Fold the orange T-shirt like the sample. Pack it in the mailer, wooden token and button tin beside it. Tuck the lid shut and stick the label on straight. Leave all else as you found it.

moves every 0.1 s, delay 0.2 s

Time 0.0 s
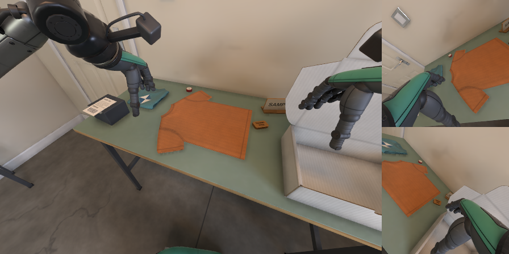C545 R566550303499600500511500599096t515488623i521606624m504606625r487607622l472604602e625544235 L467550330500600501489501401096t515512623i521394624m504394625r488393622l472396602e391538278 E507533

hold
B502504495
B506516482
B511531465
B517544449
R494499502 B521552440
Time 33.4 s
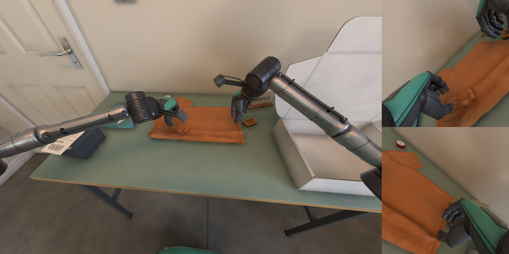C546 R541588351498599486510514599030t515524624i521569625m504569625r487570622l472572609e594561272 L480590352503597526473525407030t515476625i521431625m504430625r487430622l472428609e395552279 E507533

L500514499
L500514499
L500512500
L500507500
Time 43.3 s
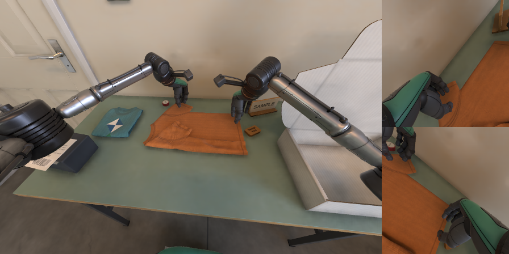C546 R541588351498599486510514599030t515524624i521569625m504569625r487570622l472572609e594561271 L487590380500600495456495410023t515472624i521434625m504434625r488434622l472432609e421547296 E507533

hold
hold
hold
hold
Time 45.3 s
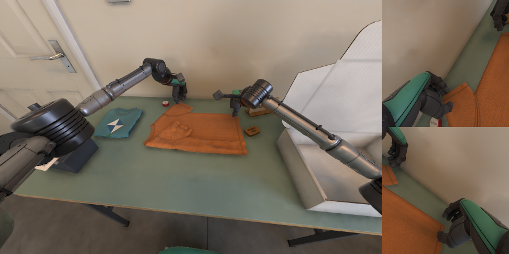C546 R544594370503597524510476597034t515522624i521572625m504572625r487572622l472574609e595567269 L484595394500600500443500418023t515472624i521434625m504434625r488434622l472432609e432549299 E507533

R501502502
hold
hold
hold
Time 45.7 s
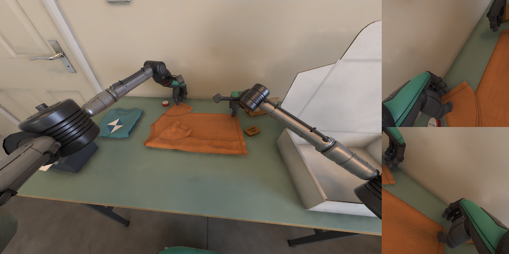C546 R544596372502597525510475596034t515522624i521572625m504572625r487572622l472574609e594567269 L484597395500600500443500418023t515472624i521434625m504434625r488434622l472432609e434549300 E507533

hold
L500503500
L500505500
L501508500
L501508500
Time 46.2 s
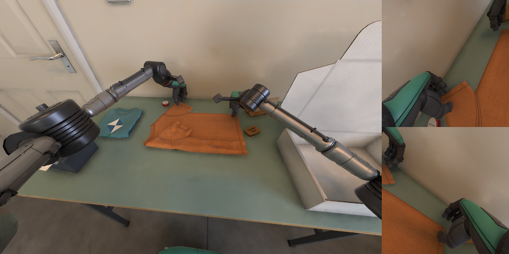C546 R544596371502597525510474596034t515522624i521572625m504572625r487572622l472574609e594567269 L484598395500600500443500418023t515472624i521434625m504434625r488434622l472432609e434549300 E507533

L501508500
L500506500
L500504500
hold
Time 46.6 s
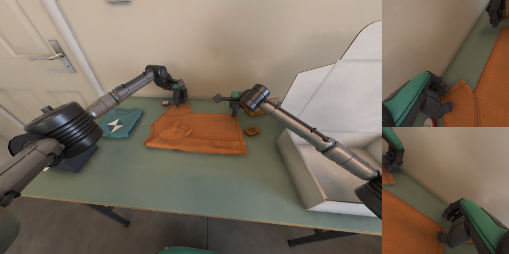C546 R544596372502597525510474596034t515522624i521572625m504572625r487572622l472574609e594567269 L484601395500600500443500418023t515472624i521435625m504435625r488434622l472432609e435550300 E507533

hold
L499503499t500497500i500501500m500502500r500503500l500502500
L498503498t500495500i500503500m500504500r500505500l500505500
L497503497r500505500
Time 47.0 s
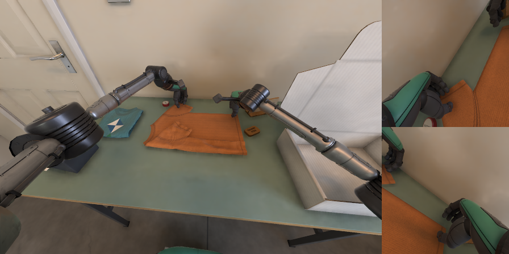C545 R544596372502597525510474596034t515522624i521572625m504572625r487572622l472574609e594567269 L484601395500600500443500418022t515472624i521435625m504435625r488434622l472432609e435551300 E507533

L497503497t500496500i500503500m500504500r500505500l501505500
L497503497t500496500i500503500m500504500r500505500l501504500
L498503497t500496500m500504500r500505500l500504500
L498503498t500496500i500503500m500504500r500505500l500504500
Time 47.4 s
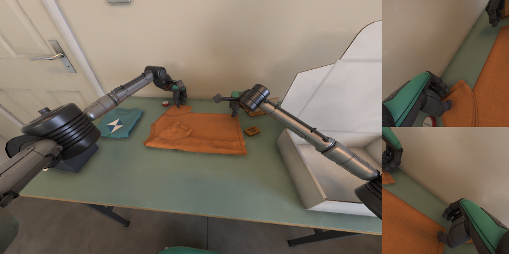C545 R544596372502597525510474596034t515522624i521572625m504572625r487572622l472574609e594567269 L483601394500600500443500418011t515466624i521439625m504441625r488442622l473439609e433551299 E507533

Lt500496500i500503501m500504501r500505500l500504500
Lt500496500i500503501m500504501r500505500l500504500
Lt500496500i500504500m500504500r500506500l500504500
Lt500495500i500506500m500505500r500506500l500504500
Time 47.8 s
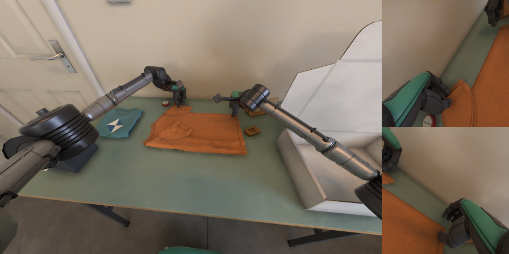C545 R544595372502597525510474596034t515522624i521572625m504572625r487572622l472574609e594567269 L483601394500600500443500418003t515463624i521442626m504445625r488447622l472443609e433551299 E507533

Lt500495500i500505500m500505500l500504500
Lt500494500i500505500m500505500l500504500
Lt500492499i500507498m500505499l500504500
Lt501490497i500506498m500503499
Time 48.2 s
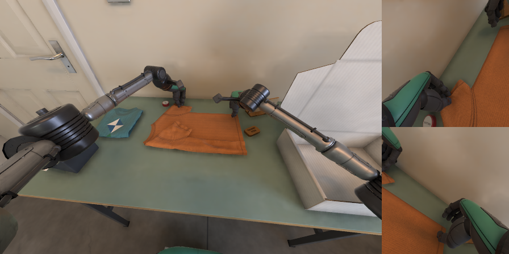C545 R544595372502597526510474596034t515522624i521572625m504572625r487572622l472574609e594567269 L483601394500600500443500418000t515461626i521447626m504449626r488453622l472449609e433551299 E507533

Lt502475490i499513495m501507496
Lt504464482i498520491m501510494
Lt505461479i498522490m501511494
hold
Lt505462480
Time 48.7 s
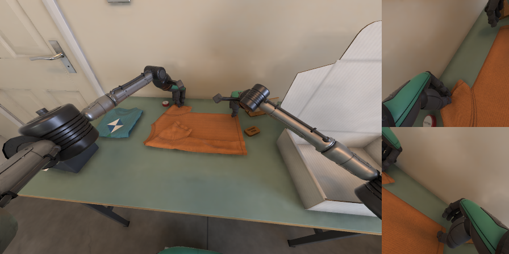C545 R544595372502597525510474596034t515522624i521572625m504572625r487572622l472574609e594567269 L483601394500600500443500418000t515460625i521447626m503451625r488453622l472451609e433551299 E507533

hold
L499502499
L499498498501499500500
L499494497502498500500
L499490496502498500500
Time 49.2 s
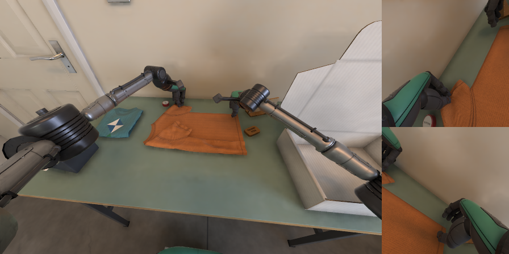C545 R544595372502597525510474596034t515522624i521572625m504572625r487572622l472574609e594567269 L483601394500600500443500418000t514459625i520447626m502451625r488453622l472451609e432551299 E507533

L499487495502498500500
L500487494502498500500e486494498
L500487492503497500500e484494497
L499487491503496499500
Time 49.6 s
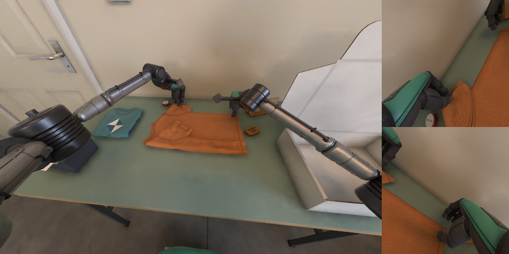C546 R544595371502597525510474596034t515522624i521572625m504572625r487572622l472574609e594567269 L483596392500600504446503416000t514459625i520447626m502451625r488453622l472451609e426550298 E507533

L499487490503495499500
L499488489504494499500
L499487488504494499500
L498488487504494499500
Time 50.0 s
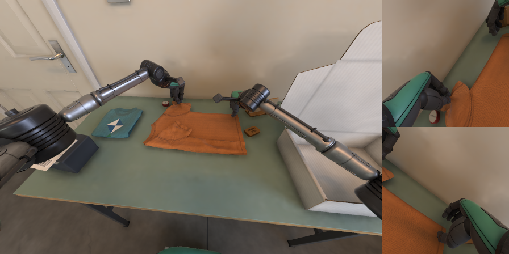C545 R544596372502597525510474596034t515522624i521572625m504572625r487572622l472574609e594567269 L483592388501600508451507413000t514459625i520447626m502451625r488453622l472451609e419549296 E507533

L498489486504494499500
L499489485505493498500
L499489485505492498500
L498489484505492498500
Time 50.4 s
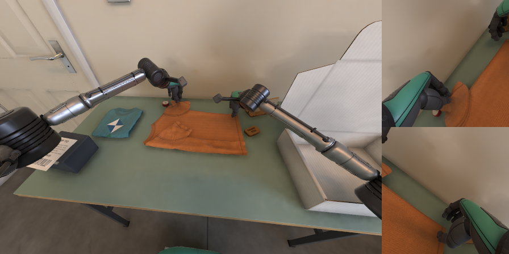C545 R544596372502597525510474596034t515522624i521572625m504572625r487572622l472574609e594567269 L482586382502599516460515409000t514459625i520447626m502451625r488453622l472451609e412549293 E507533

L498491484504493498500
L498492484505493497500
L499494483505492497500
L498496483504492498500
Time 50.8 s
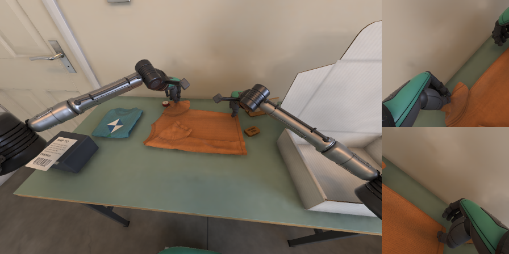C545 R544596372502597525510474596034t515522624i521572625m504572625r487572622l472574609e594567269 L482583377503597522470522407000t514459625i520447626m502451625r488453622l472451609e407550289 E507533

L498498484504493498500
L498499485504493498500e493501495
L499501484503493498500e493501495
L499500485503494498500
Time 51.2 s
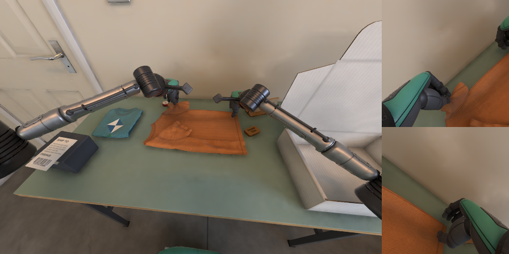C545 R544596372502597525510474596034t515522624i521572625m504572625r487572622l472574609e594567269 L481581371504596529481529406000t514458625i520447626m502451625r488453622l472451609e403551286 E507533

R500499500 L499501485503494498500
L498500486503494498500
L499500487502495498500
L499500488502495498500
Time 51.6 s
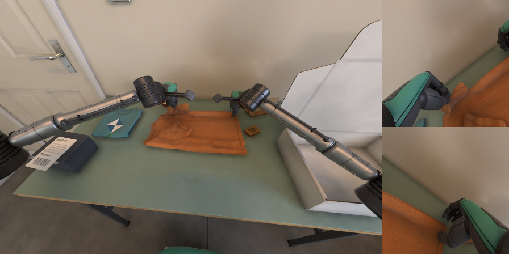C546 R544595371502597525510474596034t515522624i521572625m504572625r487572622l472574609e594567269 L480581365504594534491534407000t514458625i520447626m502451625r488453622l472451609e401552284 E507533

L499500491502496498500
hold
hold
hold
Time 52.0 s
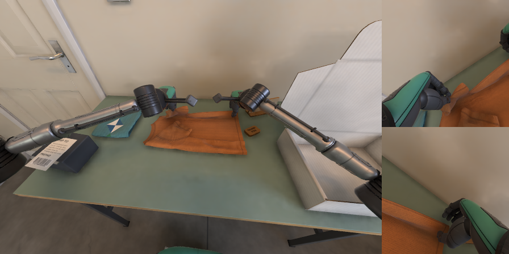C546 R544595372502597525510474596034t515522624i521572625m504572625r487572622l472574609e594567269 L480581360504593537497537407000t514458625i520447626m502451625r488453622l472451609e400554283 E507533

hold
hold
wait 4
L500500499
L500501497501499500500
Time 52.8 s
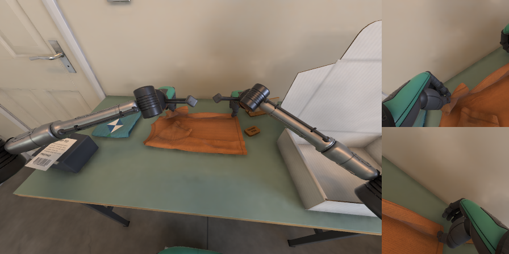C546 R544595371502597525510474596034t515522624i521572625m504572625r487572622l472574609e594567269 L480581361504593537497537407000t514458625i520447626m502451625r488453622l472451609e400554283 E507533

L499502495
L499503493501498499500
L499503492501498499500
L500503491501498499500
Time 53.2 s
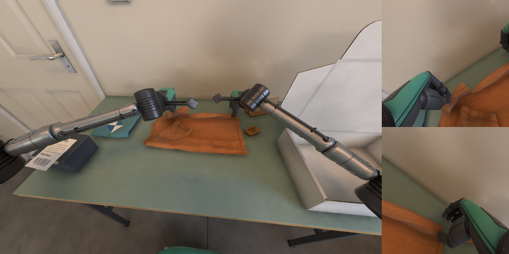C546 R544595371502597525510474596034t515522624i521572625m504572625r487572622l472574609e594567269 L480582359504592538499539408000t514458625i520447626m502451625r488453622l472451609e399554282 E507533

L499504491502498499500
L499503491502498499500
L499503491501498499500
L500503492501498499500
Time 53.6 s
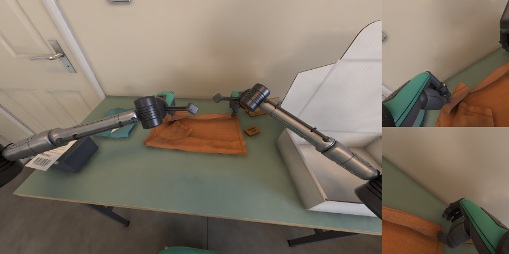C546 R544595371502597525510474596034t515522624i521572625m504572625r487572622l472574609e594567269 L479583356504591541502541409000t514458625i520447626m502451625r488453622l472451609e398556281 E507533

L500503494
hold
L499500498
hold
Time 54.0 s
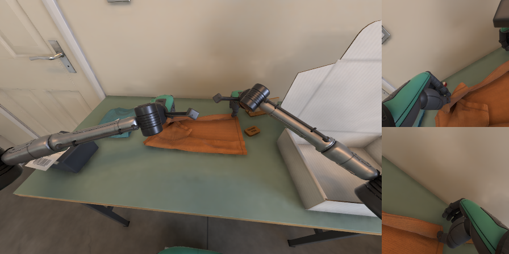C546 R544595371502597525510474596034t515522624i521572625m504572625r487572622l472574609e594567269 L479585353504591542504542409000t514458625i520447626m502451625r488453622l472451609e398557280 E507533

hold
hold
hold
hold
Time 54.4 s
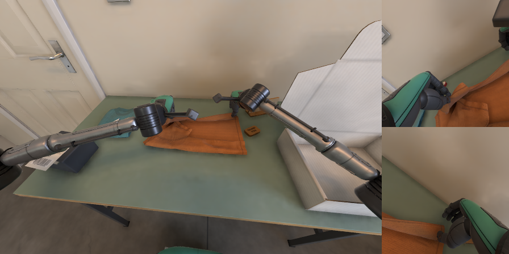C546 R544595372502597525510474596034t515522624i521572625m504572625r487572622l472574609e594567269 L479585353504591542504542409000t514458625i520447626m502451625r488453622l472451609e398557280 E507533

hold
hold
hold
hold
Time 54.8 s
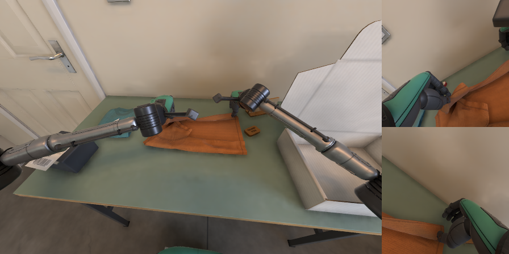C546 R544595371502597525510474596034t515522624i521572625m504572625r487572622l472574609e594567269 L479585353504591542504542409000t514458625i520447626m502451625r488453622l472451609e398557280 E507533

hold
R500499501498502500500
R500499502496504501500
R499499503494504501500
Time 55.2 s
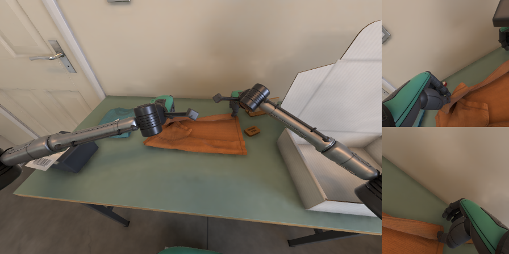C546 R544595372503597524511475596034t515522624i521572625m504572625r487572622l472574609e593567269 L479585353504591542504542409000t514458625i520447626m502451625r488453622l472451609e398557280 E507533

R499500503493505501500 L500500500
R499500503492505501500
R499500503492506502500
R499501503491506502500
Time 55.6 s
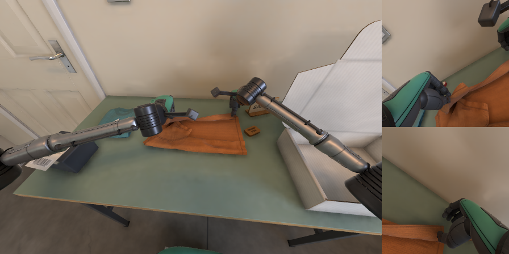C546 R544595373502599515518485597034t515522624i521572625m504572625r487572622l472574609e589566273 L479585353504591542504542409000t514458625i520447626m502451625r488453622l472451609e398557280 E507533

R499501503491506502500
R499501503491506501500e487490511
R500502502491505501500
R500503502491505501500
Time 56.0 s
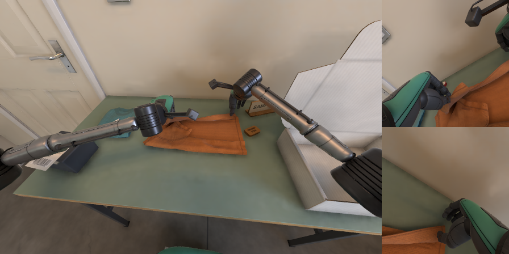C546 R543596373500600500527500596034t515522624i521572625m504572625r487572622l472574609e584563277 L479585353504591542504542409000t514458625i520447626m502451625r488453622l472451609e398557280 E507533

R500504502491504501500
R500505503491504500500
R500505502491504500500
R500505501492503500500
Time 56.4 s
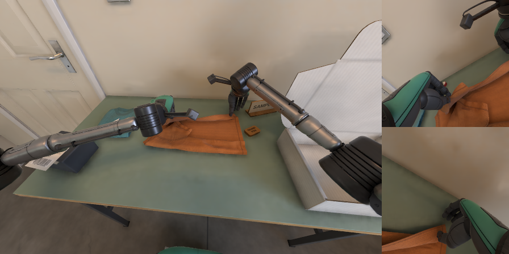C546 R543598374499599488532511594034t515522624i521572625m504572625r487572622l472574609e577559282 L479585353504591542504542409000t514458625i520447626m502451625r488453622l472451609e398557280 E507533

R500504501494502500500
R500503500497502500500
R500501500499501500500
R500499500
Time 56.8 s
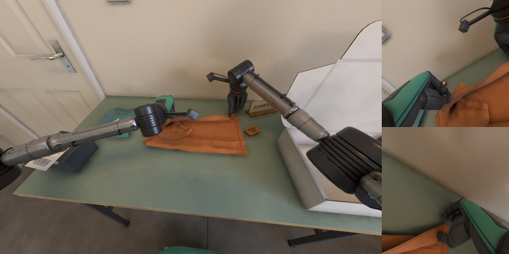C546 R543600374498598479536520591034t515522624i521572625m504572625r487572622l472574609e572557284 L479585353504591542504542409000t514458625i520447626m502451625r488453622l472451609e398557280 E507533

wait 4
R500501499t500504500i500495500m500495500r500494500l500494500
R499502497
R499503497t500504500i500495500m500495500r500494500
R499502497t500503500i500495500m500495500r500494500l500495500
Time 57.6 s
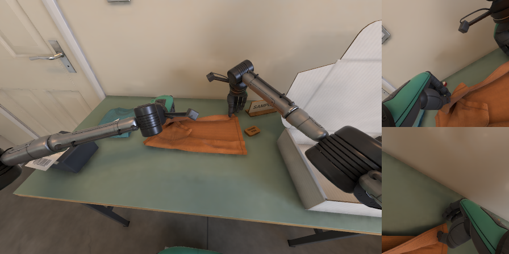C546 R543600374498598479536520591030t515524624i521569625m504570625r487569622l472571609e572557284 L479585353504591542504542409000t514458625i520447626m502451625r488453622l472451609e398557280 E507533

R499502496t500503500i500495500m500495500r500494500l500495500
R499501496t500503500i500495500m500495500r500494500l501495500
R499501496t500503500i500495500m500495500r500494499l501495500
R499500497t500504500i500495500m500495500r500494500l500495500
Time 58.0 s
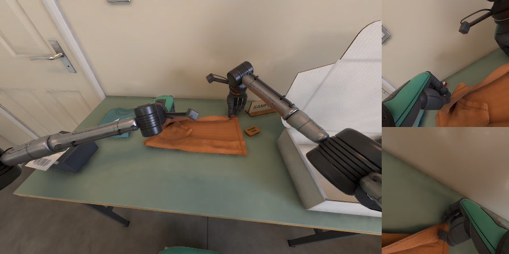C546 R543601373498598480536520591020t515528624i521563625m504563625r487561622l472565609e573558283 L479585353504591542504542409000t514458625i520447626m502451625r488453622l472451609e398557280 E507533

R499499497t500504500i500495500m500495500r500494500l500496500
R499498497t500504500i500495500m500495500r500495500l500496500
Rt500504500i500495500m500495500r500494500l500495500
Rt500504500i500495500m500495500r500494500
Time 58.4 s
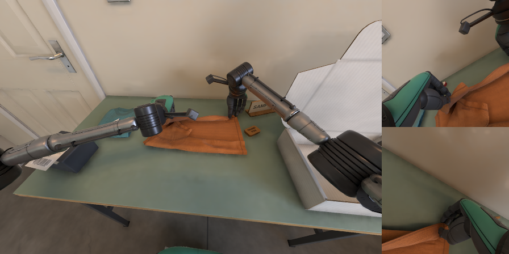C546 R542601371498598479536520591010t515532624i521557625m504557625r487554622l472559609e574559283 L479585353504591542504542409000t514458625i520447626m502451625r488453622l472451609e398557280 E507533

Rt500504500i500495500m500495500l500495500
Rt500504500i500495499m500495500l500495500
Rt500504501i500495499m500494500l500495500
Rt500505500i500496499
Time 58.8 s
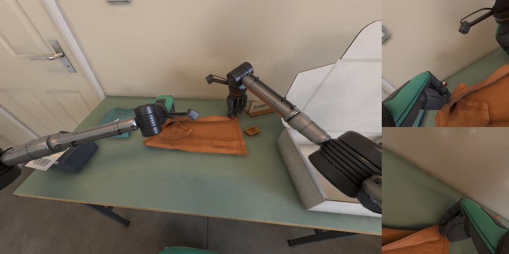C546 R542601371498598479536520591000t515537624i521551626m504551626r487548622l472553609e574559283 L479585353504591542504542409000t514458625i520447626m502451625r488453622l472451609e398557280 E507533

Rt500506500
Rt500508499
hold
Rt500506498m500499499
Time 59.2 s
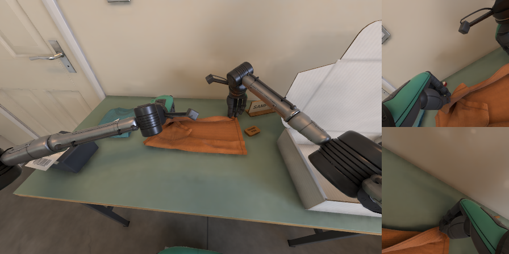C546 R542600371498598479536520591000t515539625i521549625m504547626r487548622l472549609e574559283 L479585353504591542504542409000t514458625i520447626m502451625r488453622l472451609e398557280 E507533

R500499499t502518493i499490496m501495497
R500497498502499500500t504530485i498483492m501492495
R501495497503499500500t505537480i497480490m501490494
R501493496505498500500t505535481i497480490
